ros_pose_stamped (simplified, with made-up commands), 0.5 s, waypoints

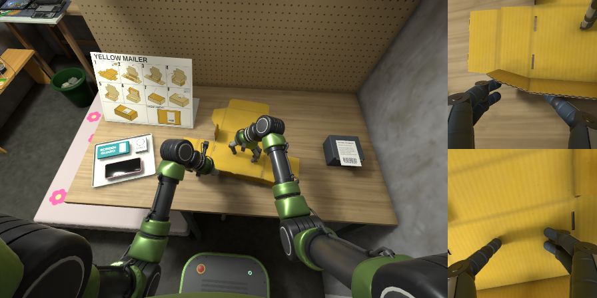R 563 -47 19, 0 -1 -100, -27 -96 1, 66, tips 0 -42 146, 12 42 147, -12 41 147. L 462 116 53, 28 9 -96, -17 -98 -14, 66, tips 0 42 146, 12 -41 147, -12 -41 146. Base. Camera 96 6 829, 52 4 -86, 7 -100 0
right_pose: {position: {x: 0.5629, y: -0.0469, z: 0.0195}, orientation: {x: 0.991, y: -0.135, z: 0.000, w: 0.003}}
right_gripper: {position: 0.0662}
right_thumb: {thumb_x: 0.0000, thumb_y: -0.0420, thumb_z: 0.1457}
right_index: {index_x: 0.0115, index_y: 0.0415, index_z: 0.1468}
right_middle: {middle_x: -0.0115, middle_y: 0.0411, middle_z: 0.1468}
left_pose: {position: {x: 0.4625, y: 0.1156, z: 0.0533}, orientation: {x: -0.984, y: 0.094, z: -0.136, w: 0.058}}
left_gripper: {position: 0.0662}
left_thumb: {thumb_x: 0.0000, thumb_y: 0.0423, thumb_z: 0.1456}
left_index: {index_x: 0.0115, index_y: -0.0407, index_z: 0.1467}
left_middle: {middle_x: -0.0115, middle_y: -0.0414, middle_z: 0.1463}
base: {forward: 0.0000, left: 0.0000, turn_left: 0.000}

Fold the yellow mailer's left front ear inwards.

right_pose: {position: {x: 0.5610, y: -0.0487, z: 0.0079}, orientation: {x: 0.991, y: -0.131, z: -0.003, w: 0.000}}
right_gripper: {position: 0.0649}
right_thumb: {thumb_x: 0.0000, thumb_y: -0.0418, thumb_z: 0.1456}
right_index: {index_x: 0.0115, index_y: 0.0396, index_z: 0.1467}
right_middle: {middle_x: -0.0115, middle_y: 0.0409, middle_z: 0.1474}
left_pose: {position: {x: 0.4804, y: 0.1040, z: 0.0495}, orientation: {x: -0.915, y: 0.301, z: -0.269, w: 0.004}}
left_gripper: {position: 0.0665}
left_thumb: {thumb_x: 0.0000, thumb_y: 0.0424, thumb_z: 0.1456}
left_index: {index_x: 0.0115, index_y: -0.0410, index_z: 0.1464}
left_middle: {middle_x: -0.0115, middle_y: -0.0410, middle_z: 0.1464}
base: {forward: 0.0001, left: -0.0002, turn_left: 0.000}
